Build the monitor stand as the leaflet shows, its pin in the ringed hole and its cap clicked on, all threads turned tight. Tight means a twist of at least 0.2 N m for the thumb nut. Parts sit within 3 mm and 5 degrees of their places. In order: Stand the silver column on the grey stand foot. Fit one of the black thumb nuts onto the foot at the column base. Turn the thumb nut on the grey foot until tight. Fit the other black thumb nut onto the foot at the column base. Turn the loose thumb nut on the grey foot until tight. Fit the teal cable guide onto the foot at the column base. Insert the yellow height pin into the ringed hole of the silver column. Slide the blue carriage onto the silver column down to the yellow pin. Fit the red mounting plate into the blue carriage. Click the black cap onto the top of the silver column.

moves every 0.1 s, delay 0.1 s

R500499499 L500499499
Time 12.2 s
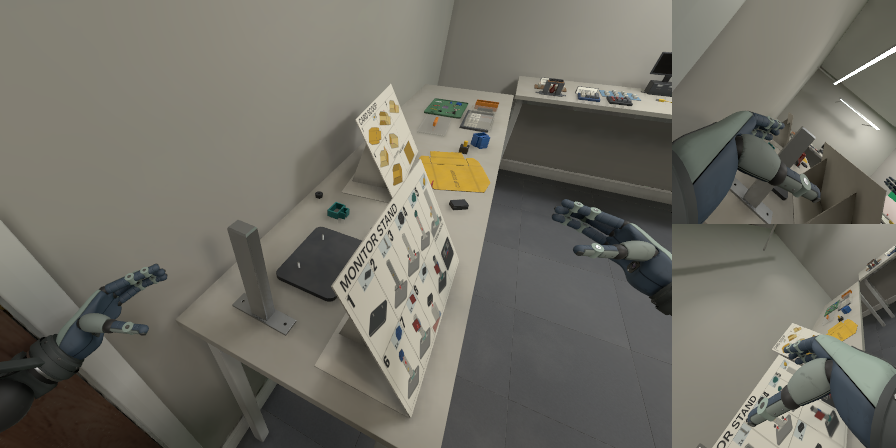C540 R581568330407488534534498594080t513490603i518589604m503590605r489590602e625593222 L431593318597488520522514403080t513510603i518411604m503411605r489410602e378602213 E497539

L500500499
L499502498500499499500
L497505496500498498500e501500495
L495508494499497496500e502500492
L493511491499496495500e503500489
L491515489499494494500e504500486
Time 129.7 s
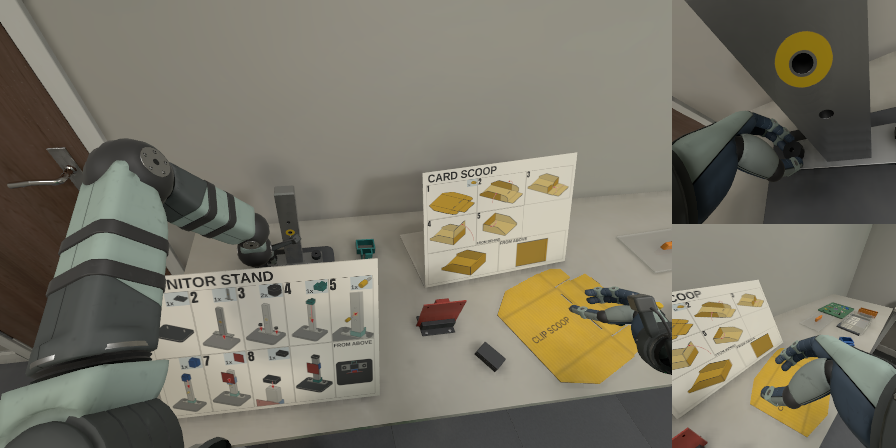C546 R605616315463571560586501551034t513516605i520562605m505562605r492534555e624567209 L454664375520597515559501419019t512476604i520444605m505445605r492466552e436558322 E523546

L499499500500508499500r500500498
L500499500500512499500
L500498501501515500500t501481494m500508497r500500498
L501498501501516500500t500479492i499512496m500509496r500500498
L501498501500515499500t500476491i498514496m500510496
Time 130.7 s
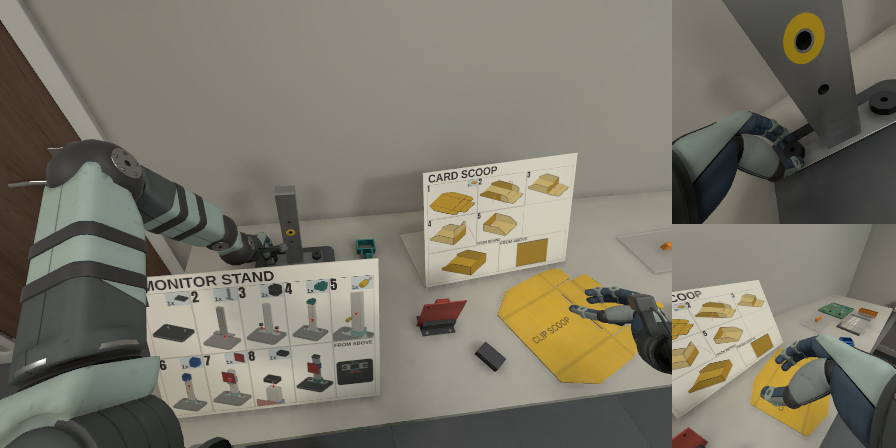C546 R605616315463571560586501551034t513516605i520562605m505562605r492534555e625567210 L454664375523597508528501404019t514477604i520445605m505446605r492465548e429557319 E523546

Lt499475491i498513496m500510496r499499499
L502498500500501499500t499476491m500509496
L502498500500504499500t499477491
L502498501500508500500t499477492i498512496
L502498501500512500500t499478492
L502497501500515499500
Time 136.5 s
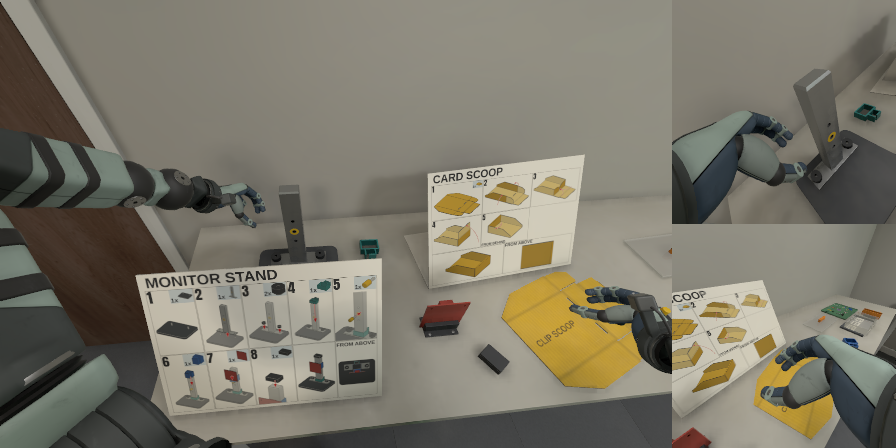C546 R605616315463571560586501551034t513516605i520562605m505562605r492534555e624567209 L453621371541591499488504401034t513484604i520438605m505438606r492466555e413533297 E523546

B504494544
B505493552
B505492560
B505491567
B506490572
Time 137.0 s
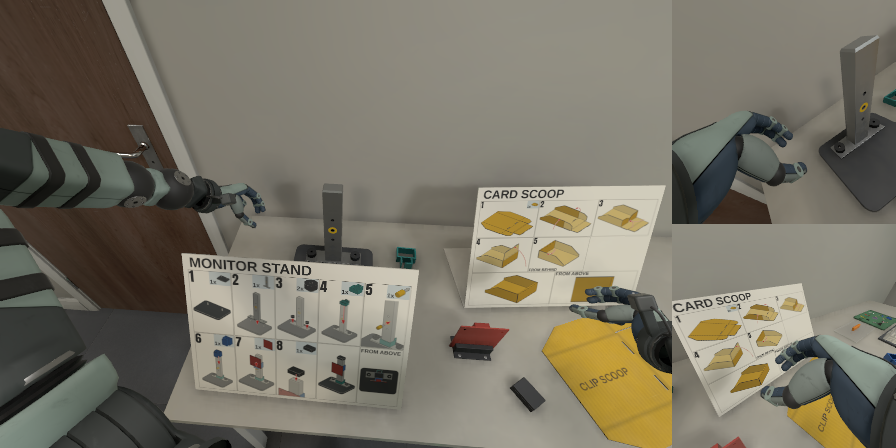C546 R605616315463571560586501551034t513516605i520562605m505562605r492534555e624567206 L453621371541591499488504401034t513484604i520438605m505438606r492466555e414533298 E523546

B507489577
B507489580
B507489581
B507489581
B507489580
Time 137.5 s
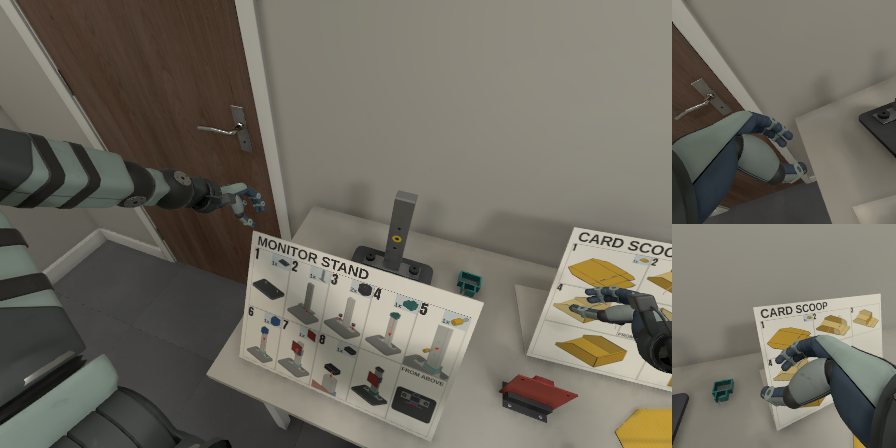C546 R605616315463571560586501551034t513516605i520562605m505562605r492534555e624567206 L453621371541591499488504401034t513484604i520438605m505438606r492466555e414533298 E523546

B507489578
B506490574
B506490570
B506491564
B505492557
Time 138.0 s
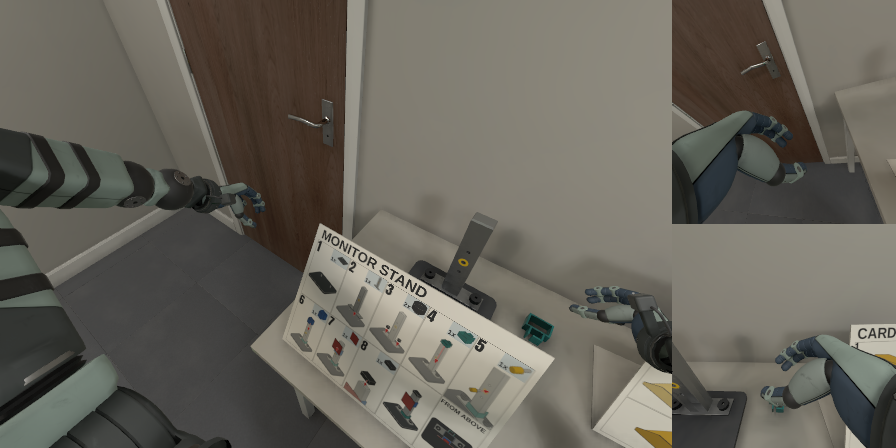C546 R605616315463571560586501551034t513516605i520562605m505562605r492534555e624567207 L453621371541591499488504401034t513484604i520438605m505438606r492466555e414533298 E523546

B504494548
B503495539
B502496530
B501497520
B501498510
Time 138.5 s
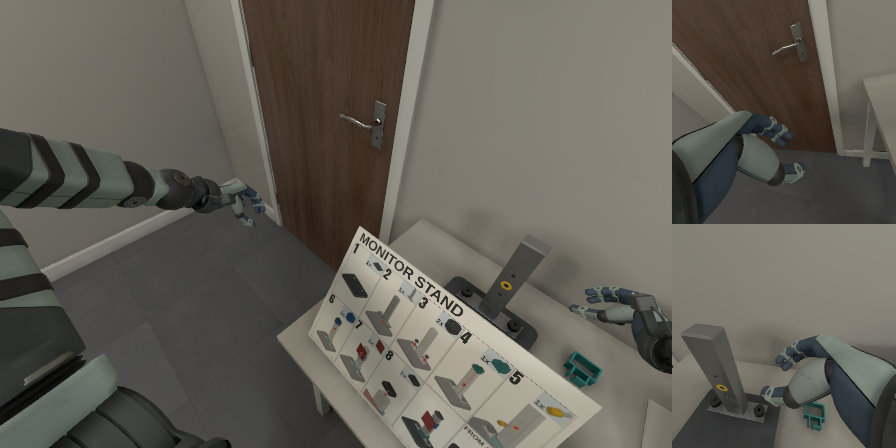C546 R605616315463571560586501551034t513516605i520562605m505562605r492534555e624567209 L453621371541591499488504401034t513484604i520438605m505438606r492466555e413533296 E523546

hold
hold
hold
hold
hold
E489500
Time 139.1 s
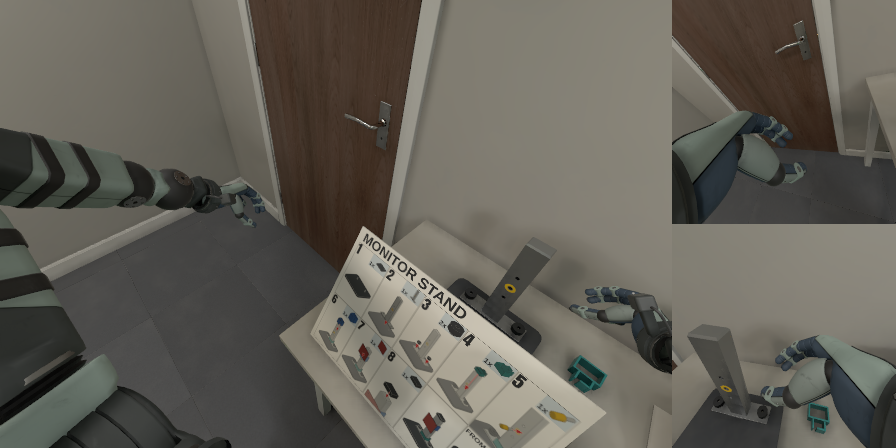C546 R605616315463571560586501551034t513516605i520562605m505562605r492534555e625567210 L453621371541591499488504401034t513484604i520438605m505438606r492466555e413533296 E523546

E464500
E430500
E399500
E378500
E372500
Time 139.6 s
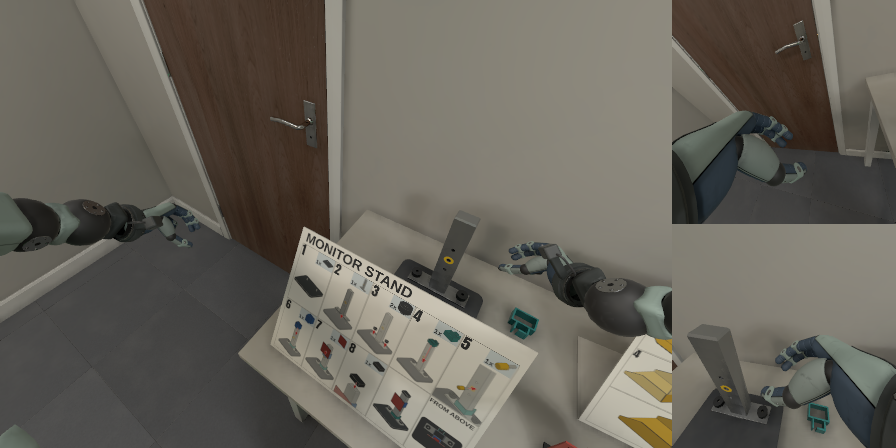C546 R575616342447571547567501574034t513516605i520562605m505562605r492534555e625567247 L413621350540591511518504402034t513484604i520438605m505438606r492466555e397533267 E506546

E384500
E410500
E446500
hold
hold
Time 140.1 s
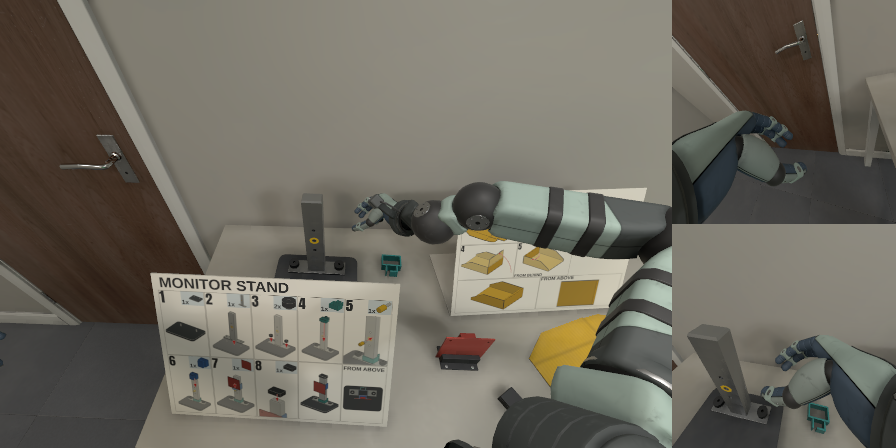C546 R509616364431571515522501598034t513516605i520562605m505562605r492534555e599567306 L364621292529591529564504423034t513484604i520438605m505438606r492466555e391533211 E477546

hold
hold
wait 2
R500500499500504499500t500499500i500502500m500502500
R499502498499508497500t500496500i500505500m500505500
R498503498499513496500t500492500i500508500m500508500
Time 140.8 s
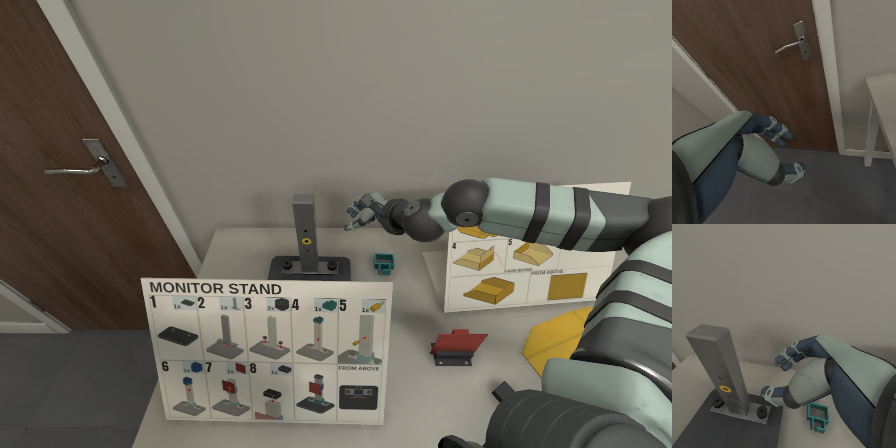C546 R507616364431571515522501597034t513516605i520563605m505563605r492534555e597566308 L363621289529591530565504424034t513484604i520438605m505438606r492466555e391533209 E476546

R499503498499516495500t500489500i500510500m500510500
R500503498499517494500t500488500i500511500m500511500
R501504497498518494500t500489500i500510500m500510500
R503504497498519494500m500507500e445472517
R504504497498519494500e442468510
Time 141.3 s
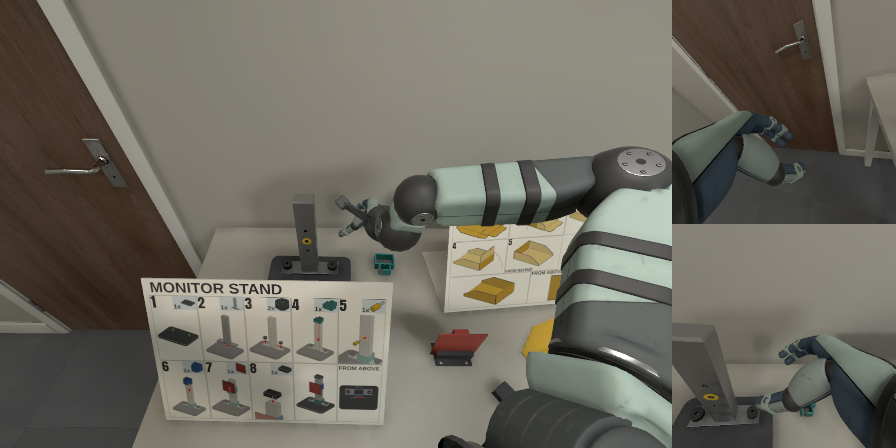C546 R507619364444577530548500588062t513502605i520577605m505576605r492534555e579555318 L363621289529591530565504424034t513484604i520438605m505438606r492466555e391533209 E476546

R505504497498519494500e442470504
R507504496498519495500e445475499
R508505496498519496500e450479495
R510506496497518496500e455484493
R512508496496518496500e460489493
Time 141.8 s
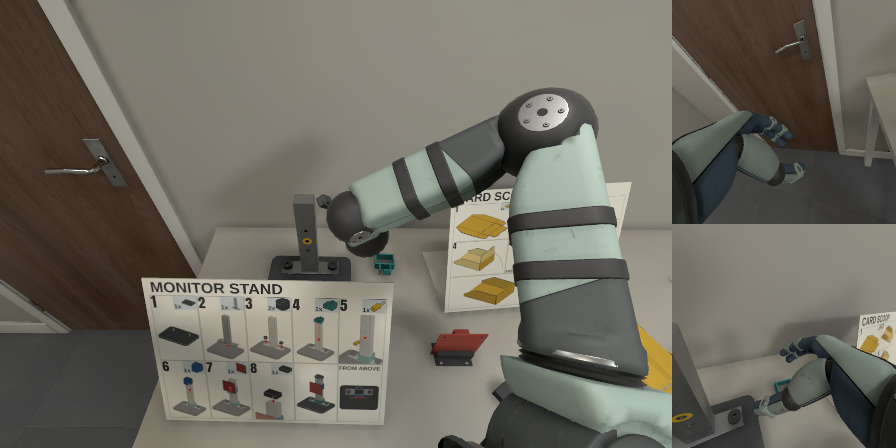C546 R511621363465583543575497567069t513498605i520580605m505580605r492534555e550541319 L363621289529591530565504424034t513484604i520438605m505438606r492466555e392533209 E476546

R513509496496518496500e464494493
R515513497496518497500e468499494
R517516499496518498500e472503496
R519523503495518499500e476509500
R522529506495518500500e480516505
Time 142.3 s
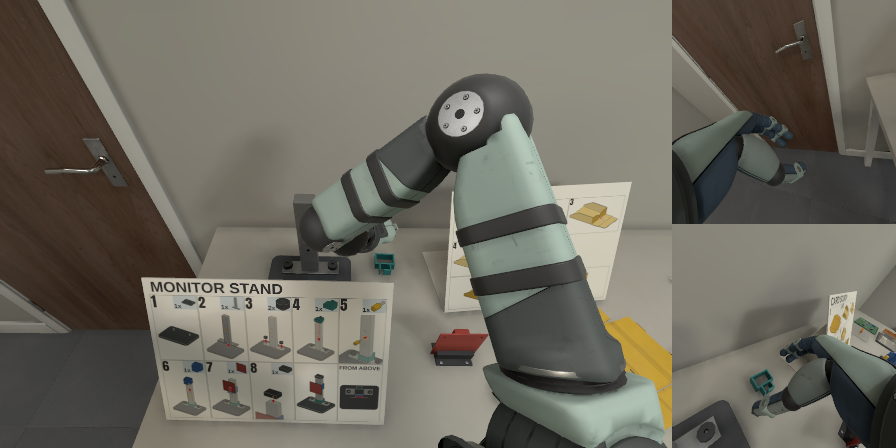C546 R518628362485588545592496538069t513498605i520580605m505580605r492534555e533537315 L363621289529591530565504424034t513484604i520438605m505438606r492466555e392533209 E476546

R523536511495517501500e488527512
R523542515494516501500
R522544517494515501500
R519540517495514501500
R513530512496511501500
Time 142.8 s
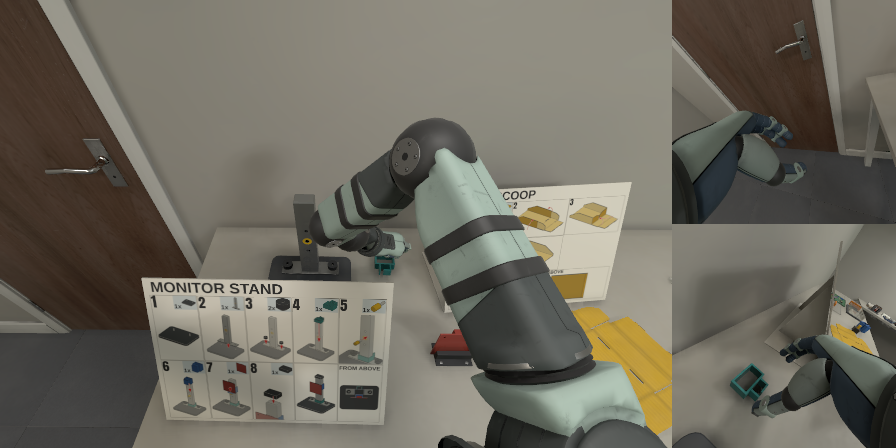C546 R530648369498592538600499508069t513498605i520580605m505580605r492534555e527552321 L364621289529591530565504424034t513484604i520438605m505438606r492466555e392533209 E476546

R506519507497508501500
R502508503499504501500
hold
hold
R501499499500500500500
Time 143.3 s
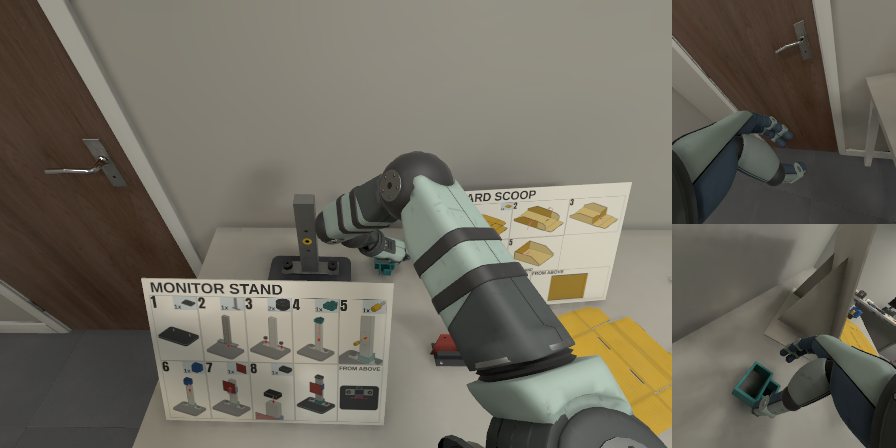C546 R533657373501594534600500495069t513498605i520580605m505580605r492534555e526563324 L364621289529591530565504424034t513484604i520438605m505438606r492466555e392533209 E476546

hold
R501501500
R502508503
R502516506
R502520508
R501520508
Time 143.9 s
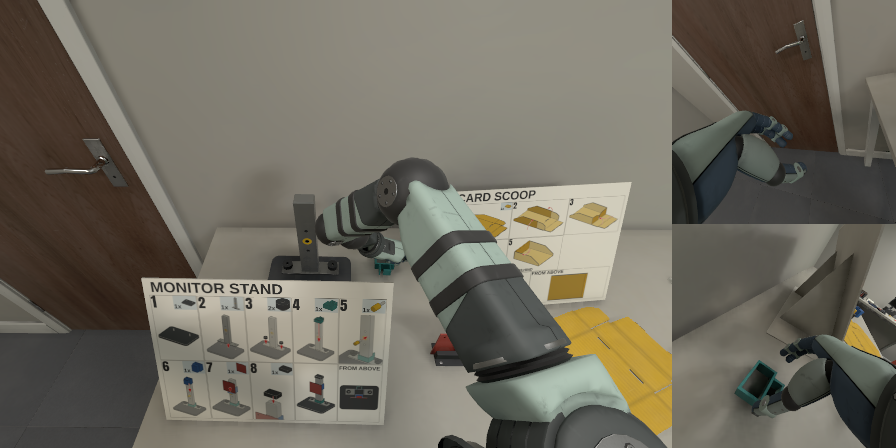C546 R533661374502594534600500495069t513498605i520580605m505580605r492534555e525566324 L363621289529591530565504424034t513484604i520438605m505438606r492466555e392533209 E476546

R501517506
R502512503
R502506501
hold
hold
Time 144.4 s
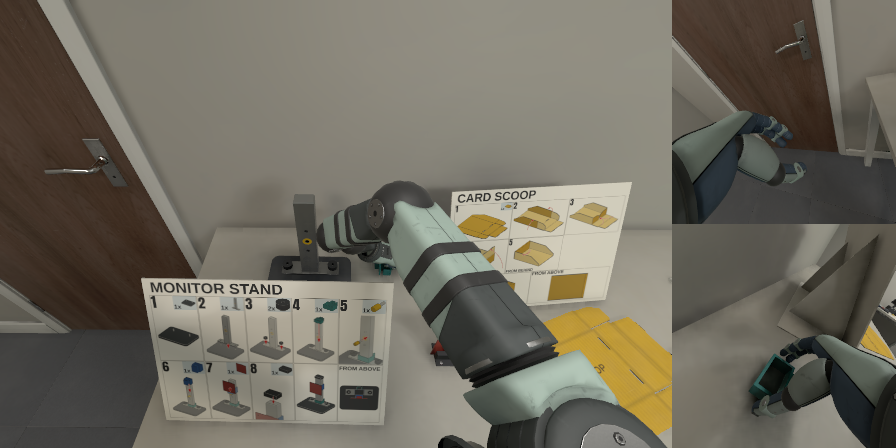C546 R533669377502594534600500495069t513498605i520580605m505580605r492534555e523575324 L364621289529591530565504424034t513484604i520438605m505438606r492466555e392533209 E476546

hold
hold
hold
R502500500
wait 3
Rt500501500i500497500m500497500
Rt500503500i500495500m500495500
hold
Ri500495500m500495500
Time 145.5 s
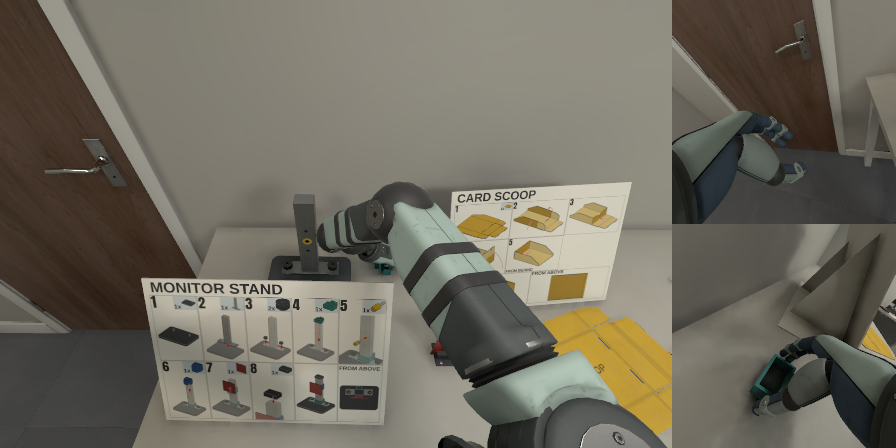C546 R533669378502594534600500495066t513499605i520577605m505578605r492534555e523575324 L363621289529591530565504424034t513484604i520438605m505438606r492466555e392533209 E476546

Rt500502500i500495500m500495500
Rt500502500i500495500m500495500
Ri500495500m500495500
Rt500502500i500495500m500495500
Ri500495500m500495500
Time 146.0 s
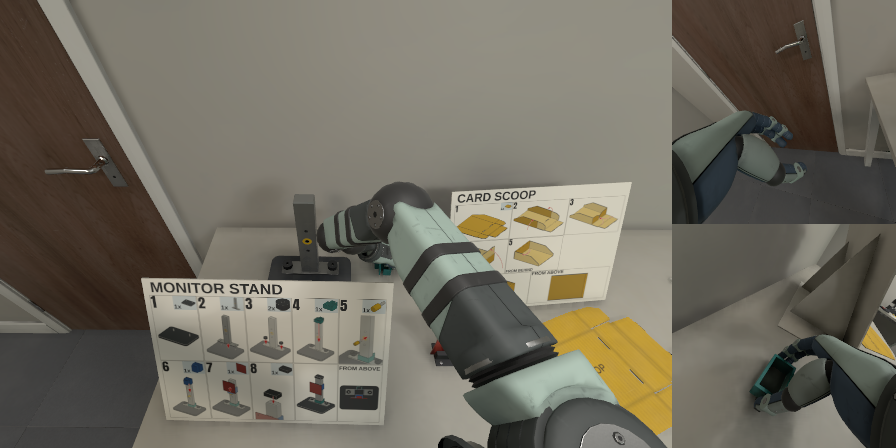C546 R533669378502594534600500495055t513503605i520570605m505570605r492534555e523575324 L363621289529591530565504424034t513484604i520438605m505438606r492466555e392533209 E476546

Rt500502500i500495500m500495500
Rt500497500i500499500m500495500
Rt500504500i500498500m500498499
Rt500514500i499495499m500495498r500500498
Rt501525498i499490498m500492497
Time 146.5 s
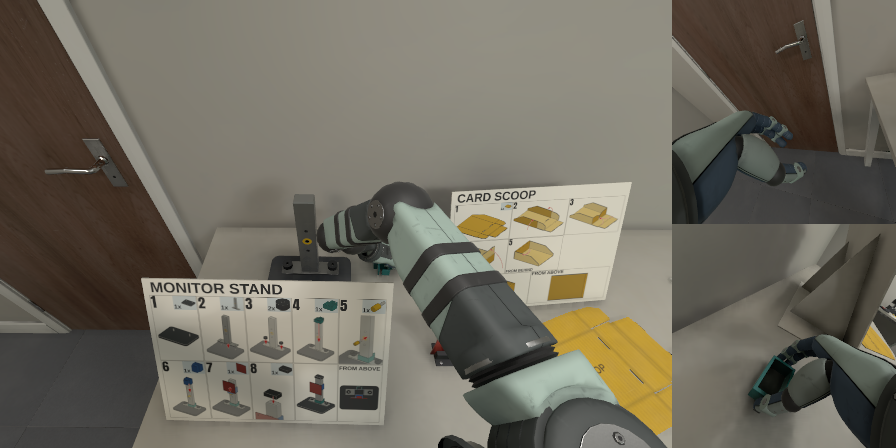C546 R533669378502594534600500495052t513501605i520566605m505565606r492534555e523575324 L363621289529591530565504424034t513484604i520438605m505438606r492466555e392533209 E476546

R501497499t501524498i499489498m500491497r500500497
R502492500500499500500t501524497i499488498m500489497
R501491500500495500500r500500498
R499494499500490500500r500500498
R498498499500486500500t502523498r500500498
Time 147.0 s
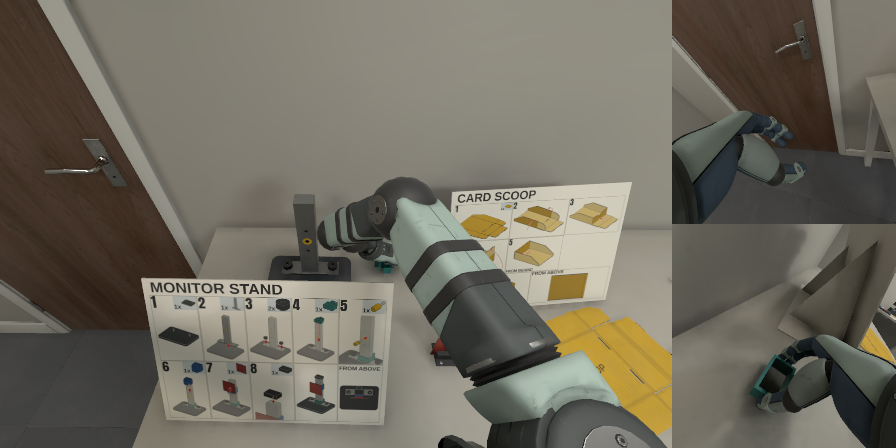C546 R533667378501594534600500499048t512505605i520565605m506565605r492534552e524572324 L364621289529591530565504424034t513484604i520438605m505438606r492466555e392533209 E476546

R498499500500484500500
R497500499500482500500r500500498
R496499498500481500500
R497500497500481500500
R497499498500482501500r500501498
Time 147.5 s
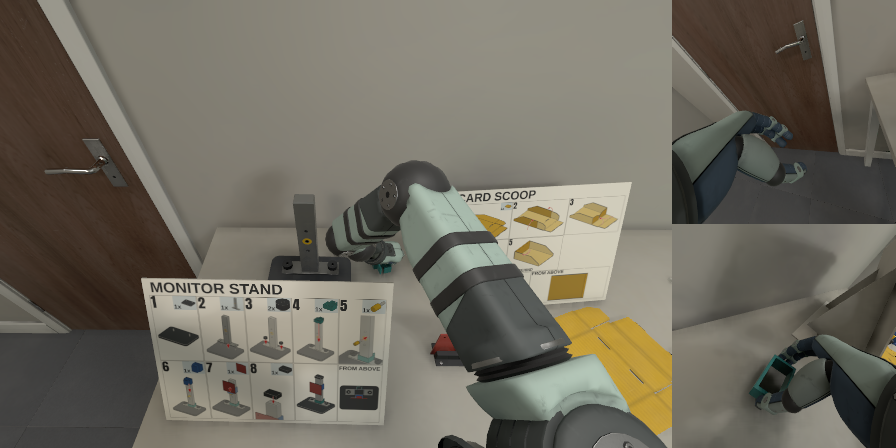C546 R531666377491594533596499529048t513504605i520565605m506565605r492534549e526566324 L363621289529591530565504424034t513484604i520438605m505438606r492466555e392533209 E476546

R497499497500482501500
R497499497500481500500
R497500497500481500500
R498500497500482500500m499489498r499501499
R498499496500482501500
